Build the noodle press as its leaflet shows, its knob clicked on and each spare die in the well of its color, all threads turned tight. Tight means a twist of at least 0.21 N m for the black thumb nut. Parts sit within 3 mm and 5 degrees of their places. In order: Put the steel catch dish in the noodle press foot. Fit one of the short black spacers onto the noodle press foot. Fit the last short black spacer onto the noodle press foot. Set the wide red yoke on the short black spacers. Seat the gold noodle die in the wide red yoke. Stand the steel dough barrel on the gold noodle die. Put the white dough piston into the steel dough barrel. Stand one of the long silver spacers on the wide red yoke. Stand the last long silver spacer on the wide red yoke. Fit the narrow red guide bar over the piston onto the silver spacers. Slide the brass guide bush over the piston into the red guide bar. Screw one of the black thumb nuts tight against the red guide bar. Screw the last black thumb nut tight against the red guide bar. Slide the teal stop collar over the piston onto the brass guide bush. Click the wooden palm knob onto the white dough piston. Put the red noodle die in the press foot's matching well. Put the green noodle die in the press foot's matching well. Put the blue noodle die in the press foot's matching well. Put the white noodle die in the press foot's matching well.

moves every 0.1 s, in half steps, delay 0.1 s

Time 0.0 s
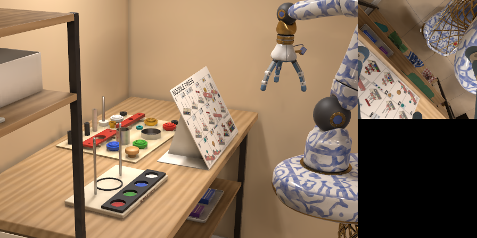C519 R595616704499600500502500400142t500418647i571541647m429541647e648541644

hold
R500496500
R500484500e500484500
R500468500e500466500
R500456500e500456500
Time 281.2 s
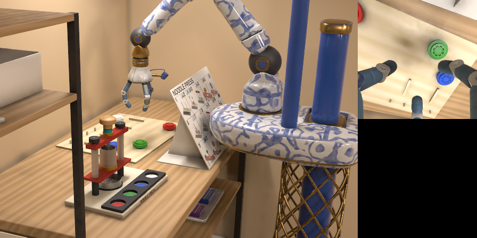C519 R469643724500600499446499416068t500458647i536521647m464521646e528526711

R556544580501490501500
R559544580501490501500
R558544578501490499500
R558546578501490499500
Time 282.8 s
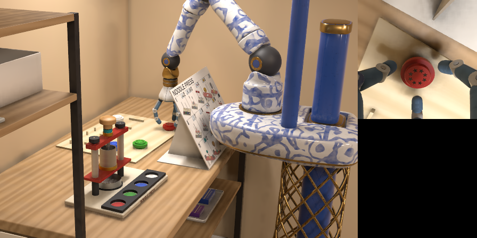C519 R496671760500600501460501408068t500458647i536521647m464521646e530537738

R500522500t500505500i496497500m504498500
R500510500t500505500
Rt500505500i496498500m504498500
R501500499t500505500i495498500m504498500
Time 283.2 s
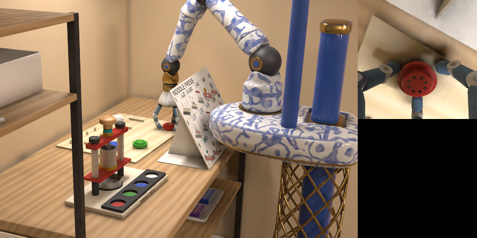C519 R495675760500600501460501408059t500463647i533518647m467519646e527540739

Rt500505500i495498500m504498500
Rt500505500i496498500m504498500
Rt500502499m502499499
Rt500506498i493495498m507496498
Rt500510497i487492496m513493496
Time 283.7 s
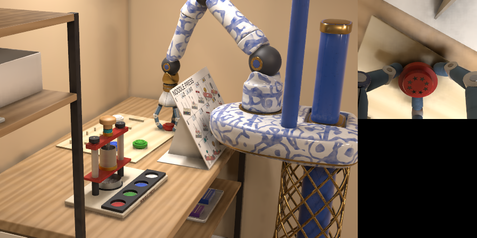C519 R496675760500600501460501408053t500467647i530518647m469518646e527540739

Rt500511496i485491494m514492495
hold
Ri486492495
hold
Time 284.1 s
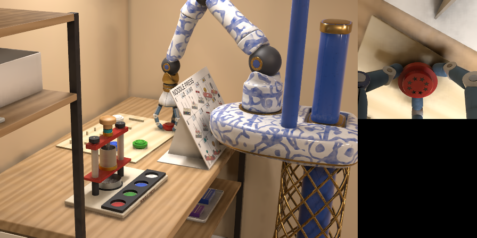C519 R496675760500600501460501408050t500468646i528516646m470517646e527540739

R500496500
R500480500
R500462500e515474484
R500446500e522466480
R500436500e529462478
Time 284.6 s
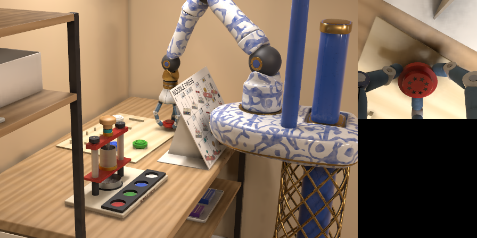C519 R496671760500600501460501408050t500468646i528516646m470517646e529537737

R500428500e535458475
R500426500e536460474
R500424500e538462473
R499422501e536466471
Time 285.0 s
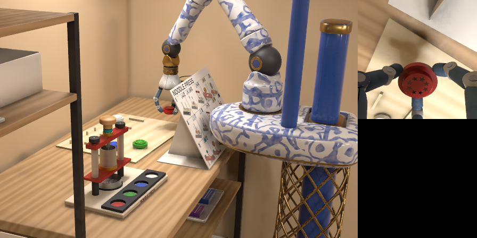C519 R495655760500600501460501408050t500468646i528516646m470517646e537528732

R499422501
R499420499
R499414496
R497408492
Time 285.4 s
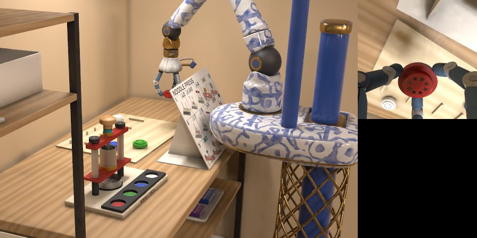C519 R495635759500600501460501408050t500468646i528516646m470517646e547519723

R493406479499502499500
R487406465
R481414448
R476424432500502500500
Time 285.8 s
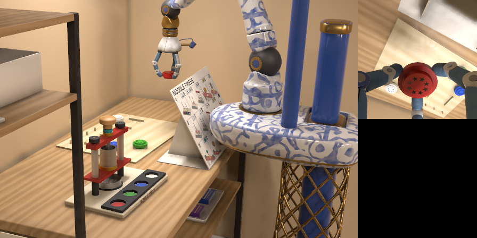C519 R494617755500600501459501409050t500468646i528516646m470517646e553515716

R475438420
R473452410497504500500
R474464406
R476474401500502500500
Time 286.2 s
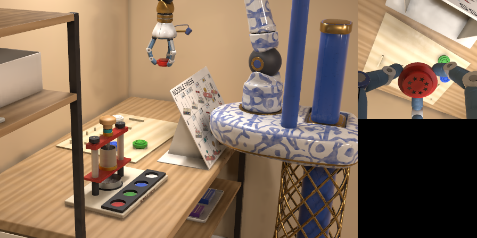C519 R488603738500600501457501410050t500468646i528516646m470517646e558512707

R479484399500502500500
R480490397499504499500
R483494397497504500500
R487500396
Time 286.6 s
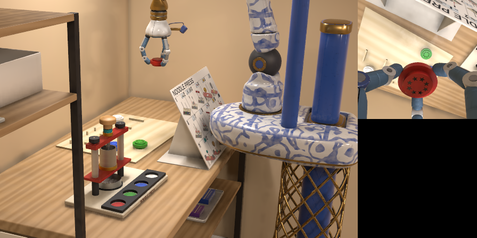C519 R483599712500600501455501411050t500468646i528516646m470517646e559511700

R490504393499502501500
R491508394500504500500
R493510398i486493495m513492496
R494512397497502500500
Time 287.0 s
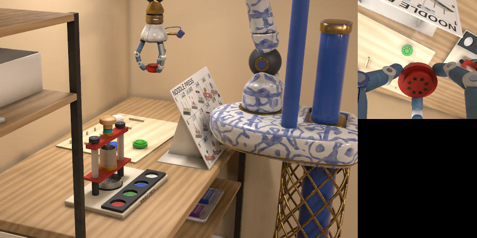C519 R481600689500600502453501412050t500468646i528516646m470517646e556511697

R495514395497504500500
R495516395
R494518397499502501500
R494520397499502501500
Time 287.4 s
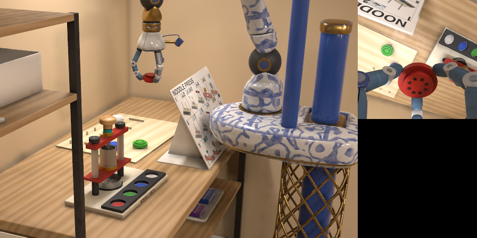C519 R479603669500600501451501413050t500468646i528517646m470517646e551513695

R493520395499504501500
R491520397
R488520397497502500500
R486520397497502500500
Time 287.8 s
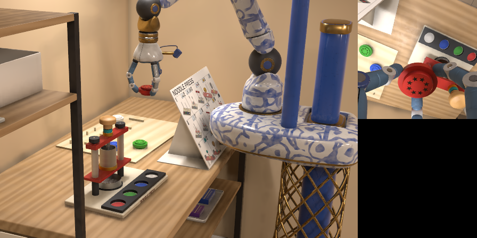C519 R477608643499600501449501414050t500468646i528517646m470517646e537519687

R483520400499502501500
R479522399499504501500
R476524401
R472530403499502501500
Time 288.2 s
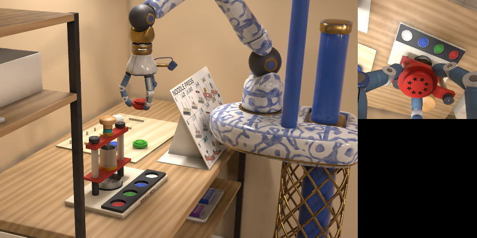C519 R474612623500600501447501415050t500468646i528517646m470517646e528526678

R470540410499502501500
R468550416499502501500
R469564426499502501500t500510498i487492495m515493495
R474578438499502501500
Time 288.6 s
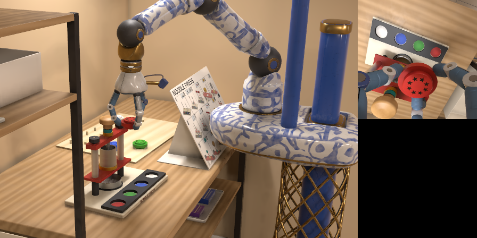C519 R467621602500600501445501416050t500468646i528517646m470517646e518541662

R477588452
R480594464499502501500
R484598473
R490600482
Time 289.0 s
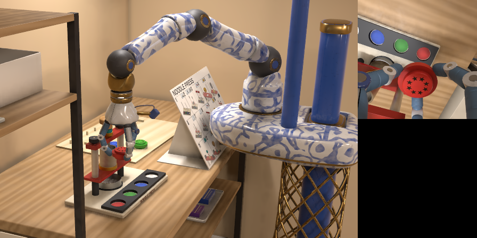C519 R462643589501600501444501417050t500468647i528516646m470517646e512564649

R491592492
R494580497
R496566499
R497552500
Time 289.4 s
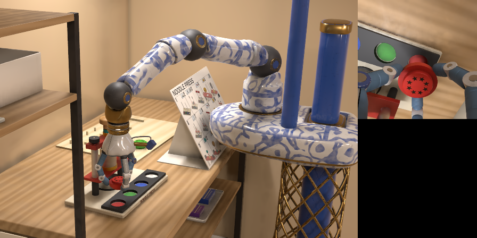C519 R461660587500600501444501417050t500468647i528516646m470517646e511573646

R499528501
hold
hold
hold
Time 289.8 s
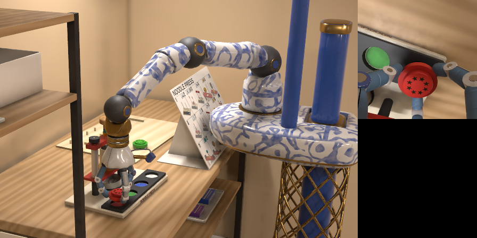C519 R461667587500600500444500417050t500468647i528516646m470517646e510577645

R500500500
R499504501
R499506501501500501500
R499506501
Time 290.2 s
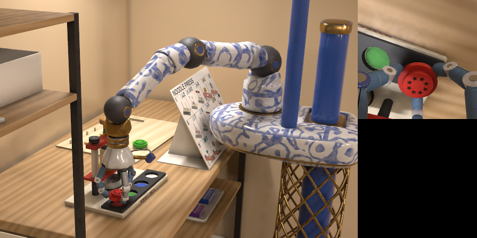C519 R460668587500600500444500417050t500468647i528516646m470517646e510578645

R500506500
R500508500
R500508500t500510497i486493495m513492496
R501508501
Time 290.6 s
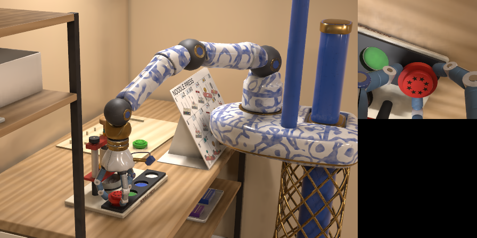C519 R460670587499600501444500417050t500468647i528516646m470517646e510579644

R501506501
R500504500
hold
hold
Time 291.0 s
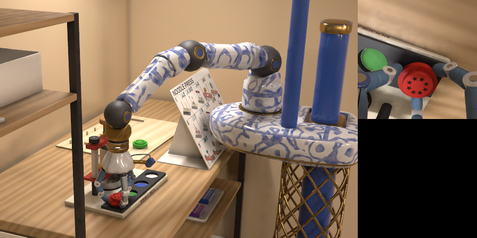C519 R460671587499600501444500417051t500467647i528517646m470517646e510580644

Rt500508498i490494497m511494497
Rt500503499i497498499m504498499
Rt500499500i501500500m499500500
Rt500499500i501501500m499501500
Rt500498500i501501500m499501500
Rt500498500i502501500m498501500
Rt500493500i505503500m495503500
Rt500493500i508504500m494504500
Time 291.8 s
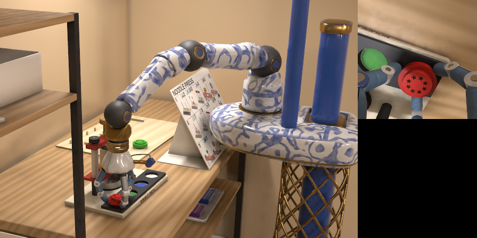C519 R460671587499600501444500417056t500465647i530518646m467518646e510580644

Ri508504500m496503500
Ri507503500m499501500
R500496500i504502500
R500482500
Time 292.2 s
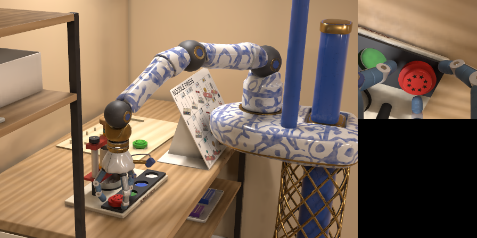C519 R460671587499600501444500417069t500458647i537522646m463521646e510580644

R500466500i499499500
R501442501i498499500
R500420503i497499500
R499408507
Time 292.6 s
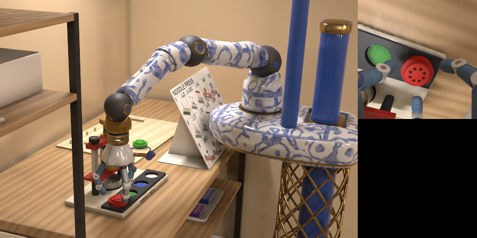C519 R460664587499600501444500417069t500458647i538522646m463521646e511574645

R497398511500498500500
R500398517
R500398523501498499500e505450527
R498400531501496499500
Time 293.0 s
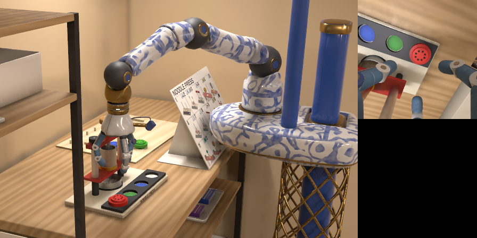C519 R460642590499600500445500417068t500458647i536522646m463521646e513561649

R495404543500494500500
R495412554500494500500
R495422565501492499500
R494436581500490497500
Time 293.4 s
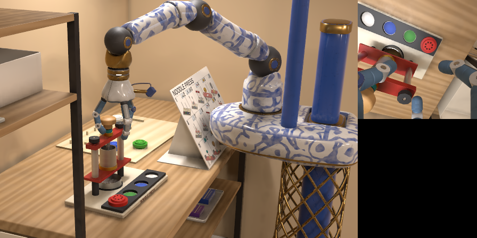C519 R459619600498600500449499414068t500458647i536521646m463521646e515546661

R492454592500490497500
R490472602501488499500
R492490603501488499500
R490504605500488500500
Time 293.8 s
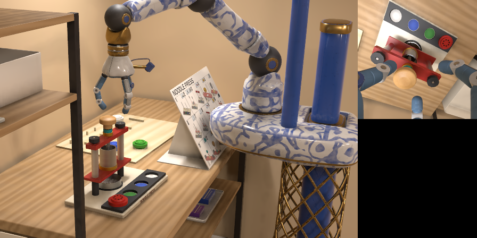C519 R458611618499600500455500411068t500458647i536521646m463521646e518537672

R489514603500488500500
R489522603501488499500
R489526601501488499500
R489530598500488500500
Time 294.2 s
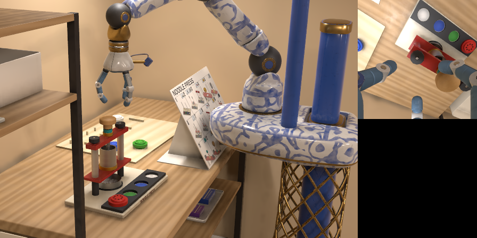C519 R456613641499600500464500407068t500458647i536521646m463521646e521530686

R489534598500488500500
R489540598501488499500
R492544595501490499500
R494550592500490500500
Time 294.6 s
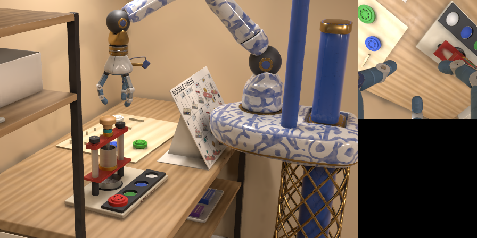C519 R453621663500600500473500404068t500458647i536521646m463521646e521529697

R499554591500490500500
R507558588501490501500
R514562580501490501500
R524564576500490500500
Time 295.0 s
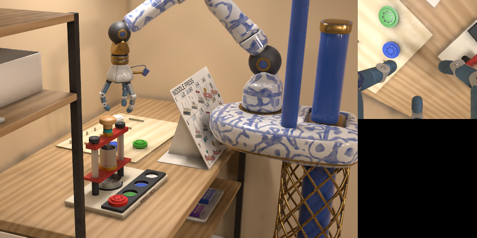C519 R453633683499600500480500402068t500458647i536521646m463521646e521531706

R532566573500490500500
R538570564500492500500
R545572557500492500500
R543574547500492500500
